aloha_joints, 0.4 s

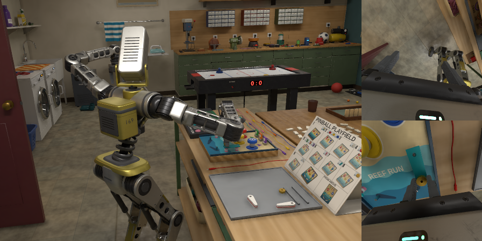R joints 52 61 -55 109 -106 96 84, 408 -300 89, 0 0 -100, -67 -74 0, 26. L joints 21 124 -7 104 125 -97 8, 294 448 359, 0 0 -100, 0 -100 0, 110. Torso joints 365. Base. Camera -912 -1145 748, 71 63 -32, 65 -76 -3
[0.365, 2.166, -0.122, 1.815, 2.184, -1.697, 0.135, 1.00, 0.911, 1.071, -0.959, 1.905, -1.846, 1.680, 1.464, 0.23, 0.365, 0.000, 0.000, 0.000]

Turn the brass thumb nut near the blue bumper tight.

[0.365, 2.166, -0.122, 1.815, 2.183, -1.697, 0.135, 1.00, 0.859, 1.053, -0.888, 1.905, -1.869, 1.711, 2.341, 0.14, 0.366, 0.000, 0.000, 0.000]
